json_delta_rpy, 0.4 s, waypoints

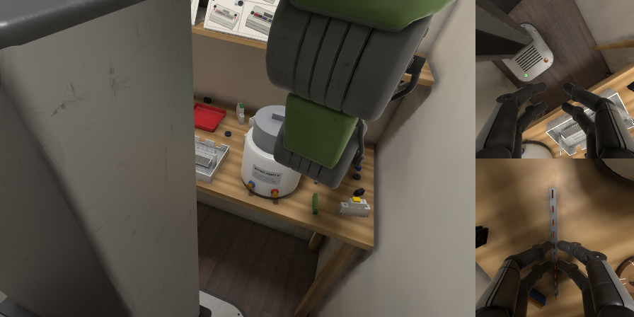R 578 -305 805, 0 0 -100, 39 92 0, 6, tips 18 -10 147, 18 12 146, -18 11 147, -18 -11 147. L 197 189 918, 0 0 -100, 60 80 0, 24, tips 18 20 147, 18 -20 147, -18 -20 147, -18 20 147. Base. Camera -194 -189 1442, 70 21 -68, 35 -93 8

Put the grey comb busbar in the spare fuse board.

{"right": {"grip": 0.00, "thumb": {"thumb_x": 0.0, "thumb_y": 3.2, "thumb_z": -0.6}, "index": {"index_x": 0.0, "index_y": -5.2, "index_z": 1.0}, "middle": {"middle_x": 0.0, "middle_y": -3.9, "middle_z": -0.4}, "ring": {"ring_x": 0.0, "ring_y": 6.0, "ring_z": 0.0}}, "left": {"position": {"x": 0.1, "y": 0.0, "z": 0.0}, "thumb": {"thumb_x": 0.0, "thumb_y": -0.2, "thumb_z": -0.6}, "index": {"index_x": 0.0, "index_y": -0.4, "index_z": 0.1}, "middle": {"middle_x": 0.0, "middle_y": -0.3, "middle_z": 0.1}, "ring": {"ring_x": 0.0, "ring_y": 0.4, "ring_z": 0.1}}, "base": {"forward": -0.1, "left": 0.2, "turn_left": 0.0}}
